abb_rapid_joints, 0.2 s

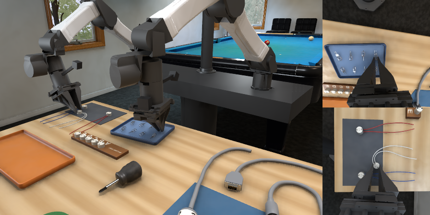R joints 8 58 62 57 64 98, 543 -120 18, -1 43 -90, 100 1 -1, 16. L joints 12 50 70 61 91 31, 470 193 18, -1 2 -100, -33 95 2, 8. Camera 930 628 315, -68 -64 -35, -68 73 -2
T_ROB_R: MoveAbsJ [7.8,58.4,62.1,56.7,64.4,98.0], vmax, fine, tool0;
T_ROB_R: g_MoveTo 15.7;
T_ROB_L: MoveAbsJ [12.0,49.6,69.9,61.2,91.0,31.1], vmax, fine, tool0;
T_ROB_L: g_MoveTo 7.5;

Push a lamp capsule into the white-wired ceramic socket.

T_ROB_R: MoveAbsJ [7.8,58.4,61.8,57.2,64.4,98.0], vmax, fine, tool0;
T_ROB_R: g_MoveTo 5.7;
T_ROB_L: MoveAbsJ [12.0,49.6,69.8,61.5,91.0,31.1], vmax, fine, tool0;
T_ROB_L: g_MoveTo 2.8;
